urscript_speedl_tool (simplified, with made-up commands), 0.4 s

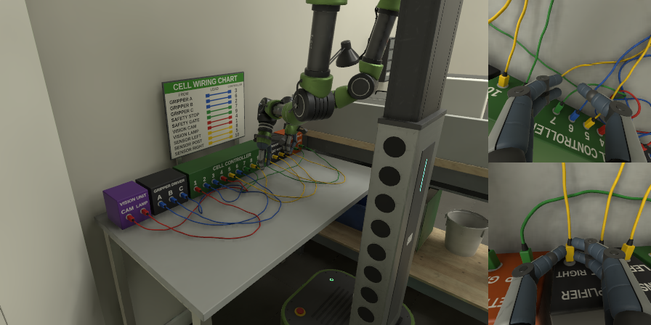R 218 549 1493, -9 99 -6, -62 -10 -77, 6, tips 0 -12 144, 12 11 146, -12 12 145. L 74 515 1238, 0 99 11, -33 10 -94, 23, tips 0 20 145, 12 -19 147, -12 -19 146. Base. Camera 1397, -1 38 93, 100 2 0

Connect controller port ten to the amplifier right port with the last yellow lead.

right: speedl(in_tool([-0.014, -0.002, -0.001, 0.00, 0.00, 0.00]), a=5)
right: rq_move(255)
right: set_thumb([0.000, 0.009, -0.006])
right: set_index([0.000, -0.007, -0.004])
right: set_middle([0.000, -0.007, -0.004])
left: speedl(in_tool([0.001, 0.001, -0.001, 0.00, 0.00, 0.00]), a=5)
left: rq_move(209)
left: set_thumb([0.000, 0.000, 0.000])
left: set_index([0.000, 0.000, 0.000])
left: set_middle([0.000, 0.000, 0.000])
set_base([-0.001, 0.000, -0.001])
